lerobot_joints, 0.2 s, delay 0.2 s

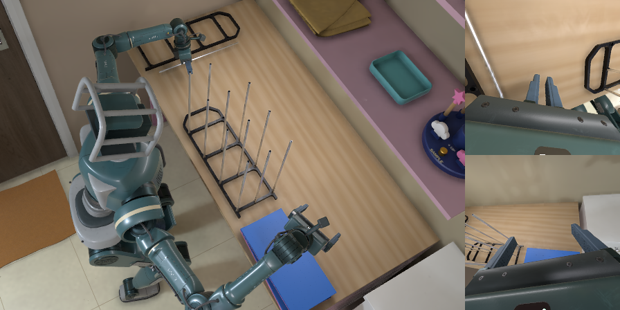R joints 111 75 -69 87 -76 77 -9, 513 -413 446, 74 36 -57, 44 -90 0, 110. L joints 6 78 -4 86 -83 84 -15, 404 503 68, 14 -31 -94, -22 -94 27, 13. Torso joints 310. Base. Camera 8 -785 1728, 23 44 -87, 94 -32 8
{"right_j1.pos": 110.7, "right_j2.pos": 75.4, "right_j3.pos": -68.8, "right_j4.pos": 87.2, "right_j5.pos": -76.1, "right_j6.pos": 76.9, "right_j7.pos": -9.0, "right_grip.pos": 100, "left_j1.pos": 5.9, "left_j2.pos": 78.3, "left_j3.pos": -4.3, "left_j4.pos": 86.3, "left_j5.pos": -83.4, "left_j6.pos": 83.7, "left_j7.pos": -15.1, "left_grip.pos": 12, "t1.pos": 309.8, "forward.pos": 0.0, "left.pos": 0.0, "turn_left.pos": 0.0}

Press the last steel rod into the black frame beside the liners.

{"right_j1.pos": 110.7, "right_j2.pos": 75.4, "right_j3.pos": -68.8, "right_j4.pos": 87.2, "right_j5.pos": -76.0, "right_j6.pos": 76.9, "right_j7.pos": -9.0, "right_grip.pos": 100, "left_j1.pos": 15.6, "left_j2.pos": 77.2, "left_j3.pos": -16.3, "left_j4.pos": 84.7, "left_j5.pos": -98.5, "left_j6.pos": 94.4, "left_j7.pos": 4.9, "left_grip.pos": 12, "t1.pos": 309.8, "forward.pos": 0.0, "left.pos": 0.0, "turn_left.pos": 0.0}
